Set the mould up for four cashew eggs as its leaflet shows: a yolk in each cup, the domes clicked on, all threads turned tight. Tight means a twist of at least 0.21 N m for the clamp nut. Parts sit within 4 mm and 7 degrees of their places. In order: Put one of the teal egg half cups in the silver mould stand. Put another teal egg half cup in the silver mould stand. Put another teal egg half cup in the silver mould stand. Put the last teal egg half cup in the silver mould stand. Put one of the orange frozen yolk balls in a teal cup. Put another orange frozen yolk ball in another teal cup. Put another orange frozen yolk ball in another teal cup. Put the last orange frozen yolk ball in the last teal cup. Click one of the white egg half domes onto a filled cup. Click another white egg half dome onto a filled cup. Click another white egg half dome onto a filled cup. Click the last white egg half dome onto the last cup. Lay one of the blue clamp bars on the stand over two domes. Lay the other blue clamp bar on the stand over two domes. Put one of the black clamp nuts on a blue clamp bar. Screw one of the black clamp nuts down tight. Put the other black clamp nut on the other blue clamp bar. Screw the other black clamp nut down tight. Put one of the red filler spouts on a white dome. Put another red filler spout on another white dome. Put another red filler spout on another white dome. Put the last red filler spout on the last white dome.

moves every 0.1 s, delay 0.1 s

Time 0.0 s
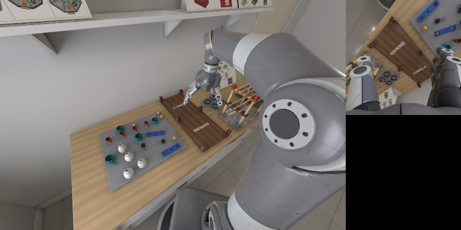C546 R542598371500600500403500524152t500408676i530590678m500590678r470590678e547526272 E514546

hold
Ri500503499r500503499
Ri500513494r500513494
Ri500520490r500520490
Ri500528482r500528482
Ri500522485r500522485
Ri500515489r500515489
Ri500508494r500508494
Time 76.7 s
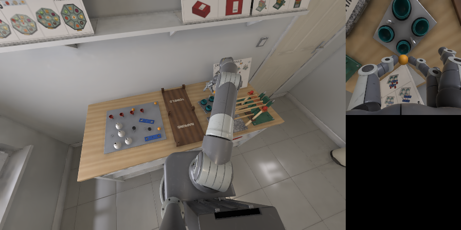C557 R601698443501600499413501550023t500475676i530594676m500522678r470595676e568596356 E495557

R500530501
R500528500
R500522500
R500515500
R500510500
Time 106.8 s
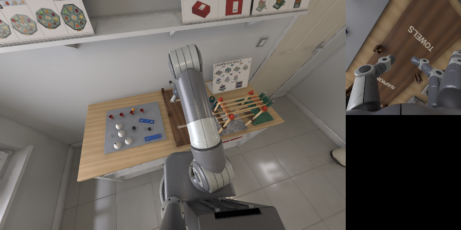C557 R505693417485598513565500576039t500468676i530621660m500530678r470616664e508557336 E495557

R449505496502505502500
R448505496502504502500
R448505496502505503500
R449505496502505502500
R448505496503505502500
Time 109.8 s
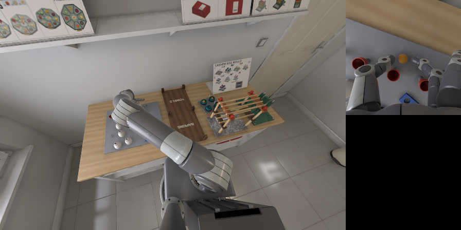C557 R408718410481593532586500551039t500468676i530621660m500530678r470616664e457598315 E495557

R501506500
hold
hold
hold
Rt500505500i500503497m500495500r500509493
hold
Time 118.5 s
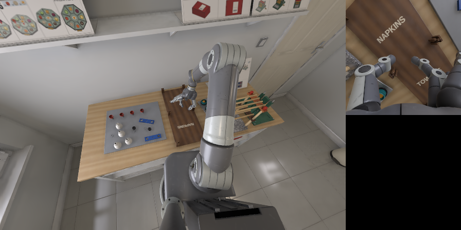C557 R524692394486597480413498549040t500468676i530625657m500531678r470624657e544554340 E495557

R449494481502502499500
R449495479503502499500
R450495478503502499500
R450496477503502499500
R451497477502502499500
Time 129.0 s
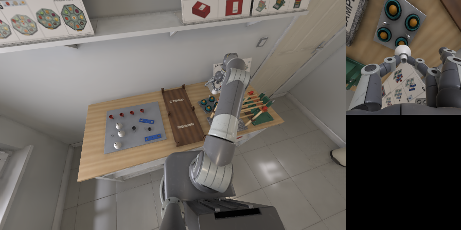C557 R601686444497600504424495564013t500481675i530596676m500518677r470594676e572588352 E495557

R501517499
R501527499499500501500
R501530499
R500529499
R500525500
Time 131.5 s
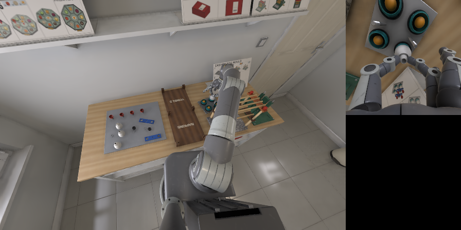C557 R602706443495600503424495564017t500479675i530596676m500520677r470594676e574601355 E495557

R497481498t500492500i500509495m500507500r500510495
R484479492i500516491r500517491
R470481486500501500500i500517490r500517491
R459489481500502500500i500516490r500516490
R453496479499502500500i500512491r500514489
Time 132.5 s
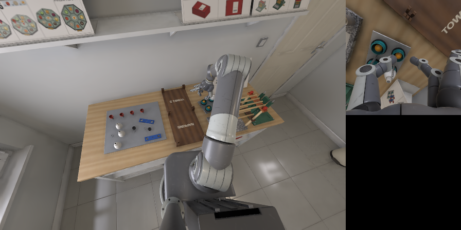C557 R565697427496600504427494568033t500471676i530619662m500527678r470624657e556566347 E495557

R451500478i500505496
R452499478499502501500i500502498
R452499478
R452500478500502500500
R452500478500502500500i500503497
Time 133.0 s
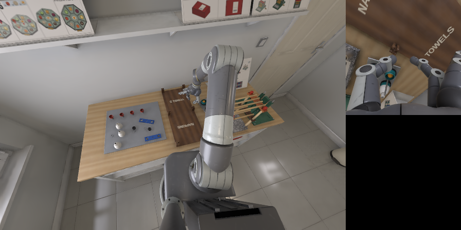C557 R538696414496600503430494571033t500471676i530623659m500527678r470624657e542556342 E495557

R451499478500502500500i500503497
R452499478
R452499478499502500500
R452499478
R452499478500502500500i500504496
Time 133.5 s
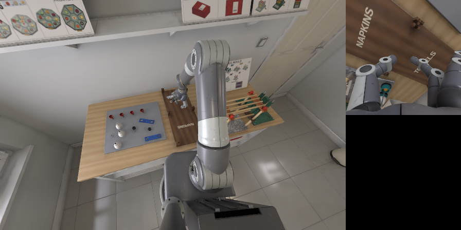C557 R511696402496600504433495574033t500471676i530622659m500527678r470624657e526551336 E495557

R452500477500502500500
R452499478500502500500
R452499478e469498487
R452500478500501500500
R451500478500502500500
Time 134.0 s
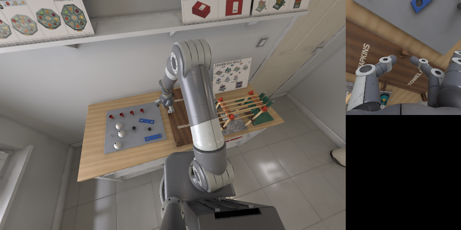C557 R485695390497600504435495576033t500471676i530622659m500527678r470624657e509549329 E495557

R452499478500502500500
R452499478500502500500
R452500478500502501500
R452500478500502501500
R452499478
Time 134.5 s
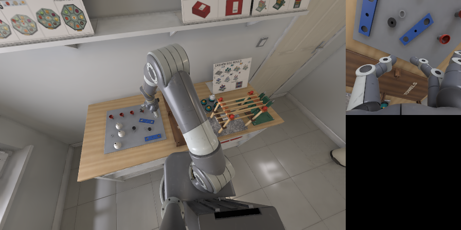C557 R457695378497600504439495579033t500471676i530622659m500527678r470624657e494551322 E495557

R452499478500501500500
R452499478500502500500
R452499478500502500500
R452499478500502500500
R452500478500502500500
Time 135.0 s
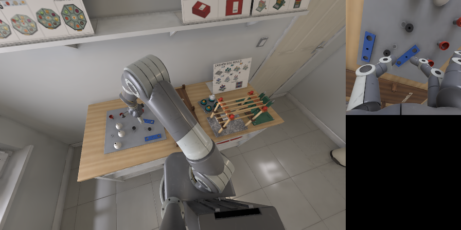C557 R430695365497600504442495581033t500471676i530622659m500527678r470624657e480556313 E495557

R452499478500502501500
R452499478
R452499478500501500500
R454501479500502500500
R463504483
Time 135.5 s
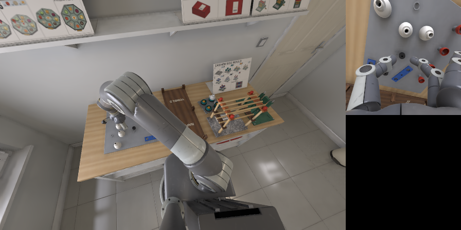C557 R403695353498600504445496583033t500471676i530622659m500527678r470624657e466565305 E495557

R475506488500501501500
R488504495
R497501499
hold
hold
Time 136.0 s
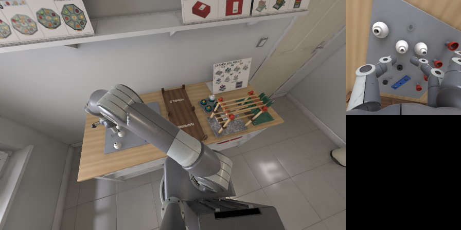C557 R394697349498600504446495584033t500471676i530622659m500527678r470624657e463569304 E495557

hold
hold
R501500500
hold
hold
hold
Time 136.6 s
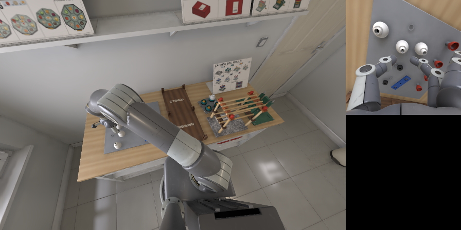C557 R394697349497600504446495584033t500471676i530622659m500527678r470624657e463568304 E495557

R500507500
R501514500
R501520500
R500522500
R500523500
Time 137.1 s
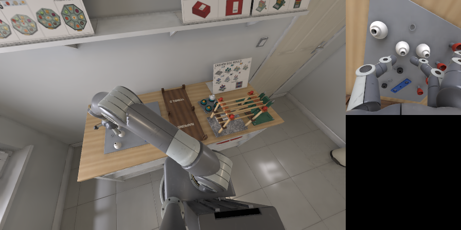C557 R394705349498600504446495584033t500471676i530622659m500527678r470624657e461573305 E495557

R500521500
R500517500
R500512500
R501507500
hold
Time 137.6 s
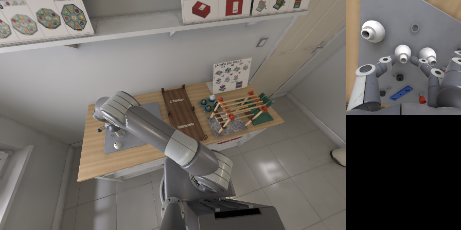C557 R394713349497600504446495584033t500471676i530622659m500527678r470624657e459579307 E495557

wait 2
Rt500504500i500502498m500496500
hold
Rt500504500
Rt500504500i500503497m500496500
Rt500504500
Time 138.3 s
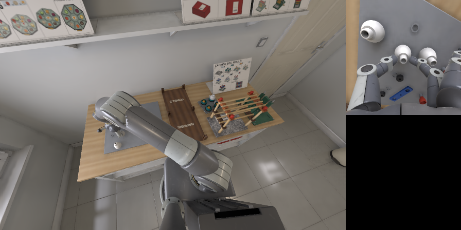C557 R394713349497600504446495584026t500474675i530621660m500524678r470624657e459579307 E495557

Rt500504500m500496500
Rt500504500m500496500
Rt500504500
Rt500504500m500496500
Rt500504499i500503497m500494498r500499501
Rt500508496i500499500m500486494r500493506
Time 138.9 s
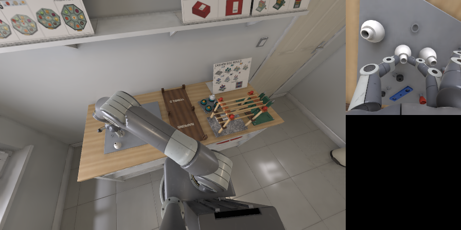C557 R394713349497600504446495584017t500479676i530620661m500520678r470624657e459579307 E495557

Rt500513495i500496504m500479491
R500495500t500512495i500494505r500492506
R501485500t500513495i500494504m500479492r500492506
R507476503501501500500i500494504m500480492r500492506
R517471508500502500500i500495504r500492505
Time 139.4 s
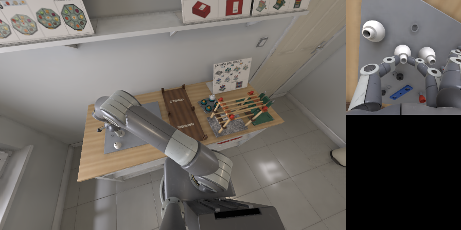C557 R395709349497600504446495584014t500480675i530612667m500518677r470614665e461574306 E495557

R530475514500503500500i500493504r500492505
R542484520500505500500r500492505
R548491522499506499500r500492505
R549493524499506499500i500495503r500492505e520482510
R549493524500506500500i500494503r500494503
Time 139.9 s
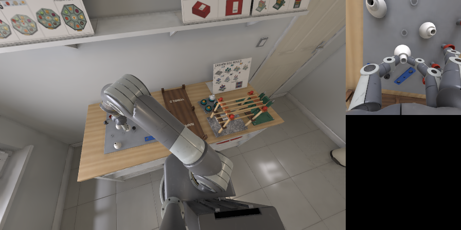C557 R415699359498600505453495588014t500480675i530604672m500518677r470602673e472560310 E495557

R549493524500506500500
R549493523500506499500
R549493523500507499500i500497501r500498500
R549493523499507499500
R549493523499506500500i500497501r500497501
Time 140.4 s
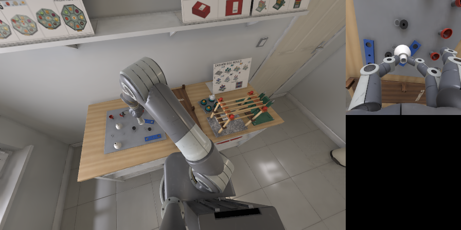C557 R443695372498600505465495593014t500480675i530597675m500518677r470596676e486553316 E495557

R549493524500506500500
R549493524500506499500
R549494523500506499500
R549494523500506500500
R550494521500506500500
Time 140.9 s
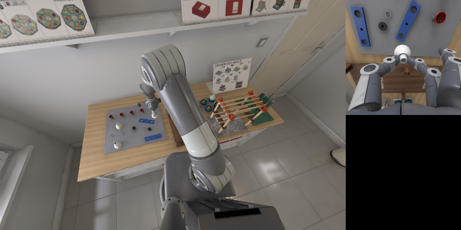C557 R470692385499600505476495597014t500480675i530595676m500518677r470594676e500548323 E495557

R550494521500506499500
R550495520500506499500
R550495519500506500500
R551496518500506500500
R553496518500507500500
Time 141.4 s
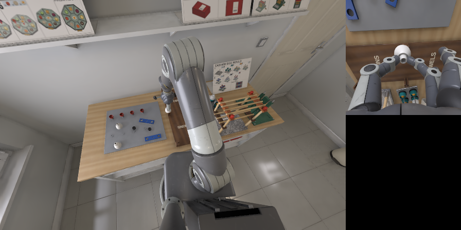C557 R498689396499600505487495599014t500480675i530595676m500518677r470594676e513546328 E495557

R552496517500507500500
R552497516500506500500
R552498515500506499500
R552498514500506499500
R552498513500506500500
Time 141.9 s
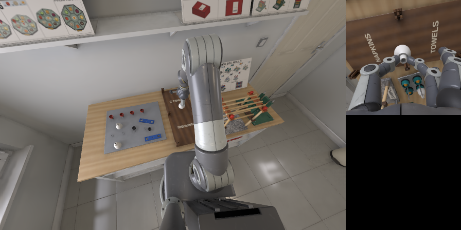C557 R527687405500600505499495600014t500480675i530595676m500518677r470594676e526548333 E495557

R553498512500506500500
R553498513500506500500
R553499513500506500500
R554499512500506500500e521510509
R554498512501506500500
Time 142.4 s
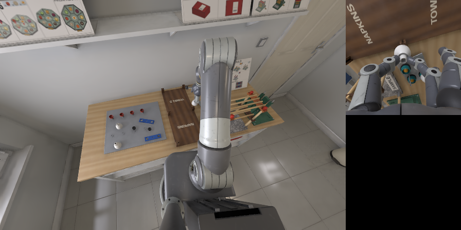C557 R557686412500600504511496599014t500480675i530595676m500518677r470594676e540552338 E495557

R553499512501506500500
R553499512500507499500
R553499512500507499500
R553498513501506500500
R552498512501506500500
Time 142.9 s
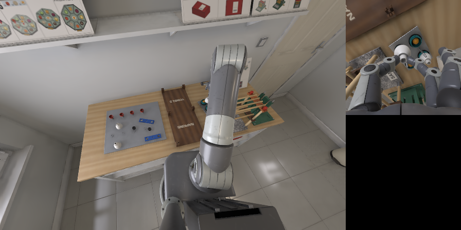C557 R587686419501600504523496597014t500480675i530595676m500518677r470594676e554560343 E495557

R551499512501506500500
R544501510500505500500
R532505507500503500500
R519506504501502499500
R507503502
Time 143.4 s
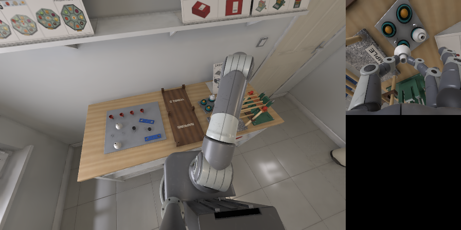C557 R610687424501600504532496595014t500480675i530595676m500518677r470594676e564571347 E495557

hold
hold
hold
R501508499502500501500
R501517498503500502500
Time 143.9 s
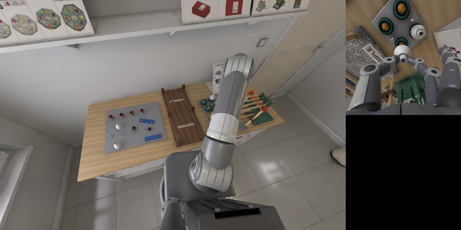C557 R611687424502600505532495595014t500480675i530595676m500518677r470594676e565571347 E495557

R501525498502500502500
R499530500
R499529501
R500524500
R500516499
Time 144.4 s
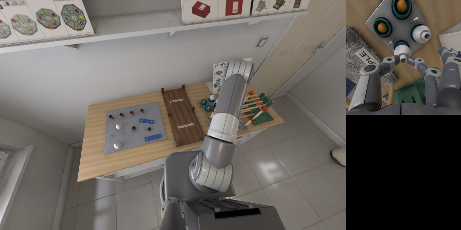C557 R611702424499600507532493594014t500480675i530595676m500518677r470594676e568578349 E495557

R500510499
R500507500
R500506500
R500506499
R500509500
